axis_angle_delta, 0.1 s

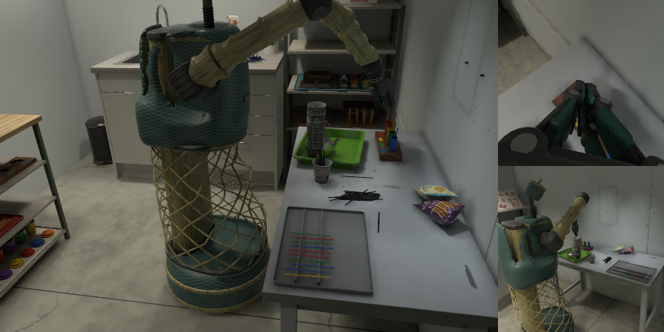R 739 358 183, 36 37 -86, 71 -70 0, 3. Base. Camera 874 -1502 778, -37 82 -45, 92 39 -4

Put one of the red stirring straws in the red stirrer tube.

position: -0.1 0.1 -3.4; rotation: -0.19 -0.94 0.29 0.1; gripper: 0.5
